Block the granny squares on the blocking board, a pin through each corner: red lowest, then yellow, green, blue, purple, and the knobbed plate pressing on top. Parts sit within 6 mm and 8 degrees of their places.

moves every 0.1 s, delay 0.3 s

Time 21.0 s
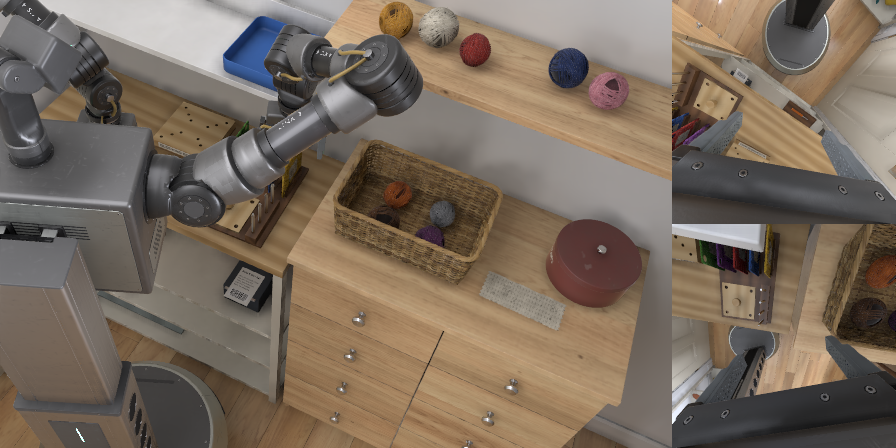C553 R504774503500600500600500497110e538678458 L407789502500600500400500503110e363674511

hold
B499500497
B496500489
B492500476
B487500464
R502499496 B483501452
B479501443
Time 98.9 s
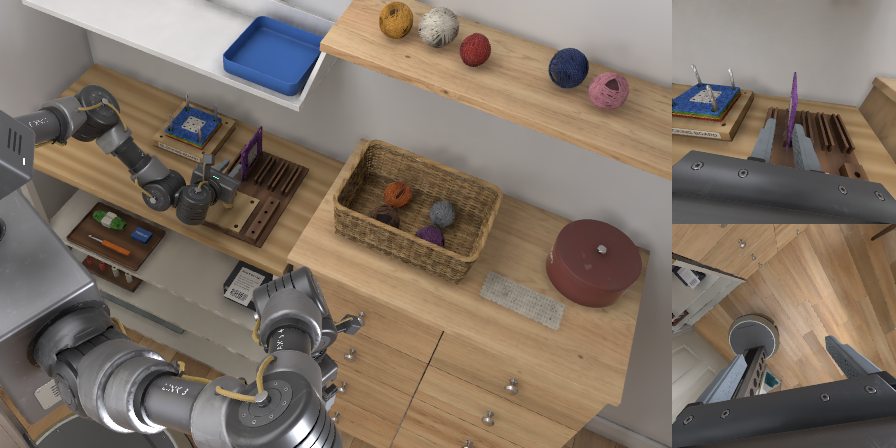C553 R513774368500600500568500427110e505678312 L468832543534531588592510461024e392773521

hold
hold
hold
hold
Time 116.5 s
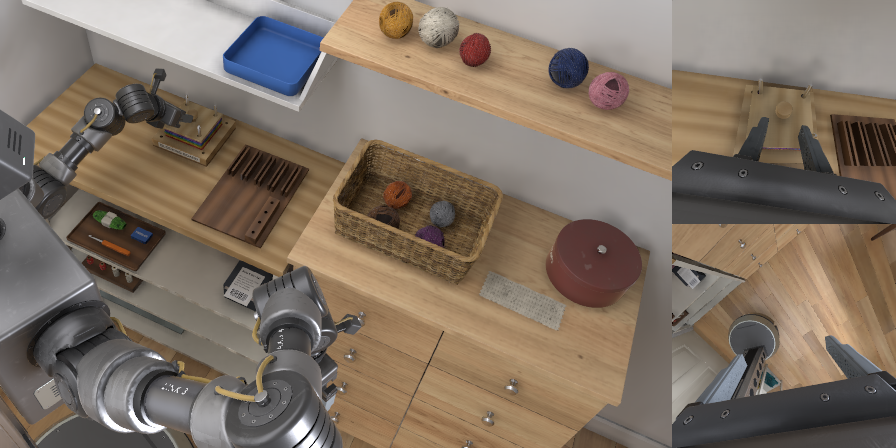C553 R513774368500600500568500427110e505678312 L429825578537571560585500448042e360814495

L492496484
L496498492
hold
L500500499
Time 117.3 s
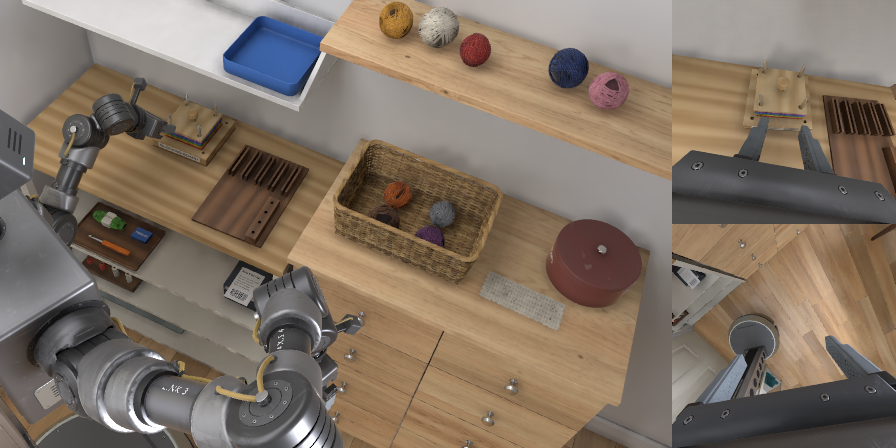C553 R513774368500600500568500427110e505678312 L422819562537571560585500448042e368821477

hold
hold
hold
hold
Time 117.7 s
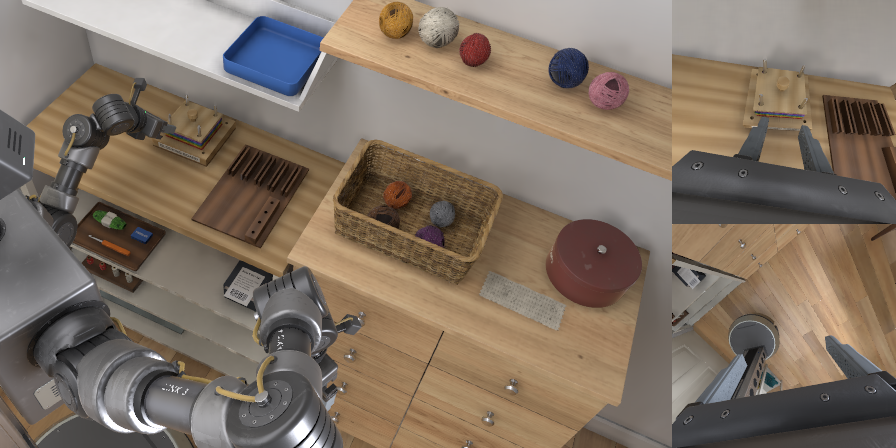C553 R513774368500600500568500427110e505678312 L422819562537571560585500448042e368821477

hold
hold
hold
hold
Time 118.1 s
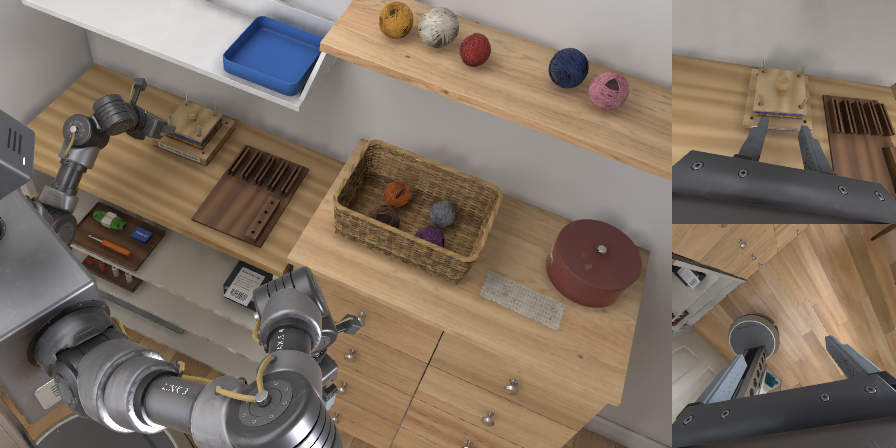C553 R513774368500600500568500427110e505678312 L422819562537571560585500448042e368821477

done
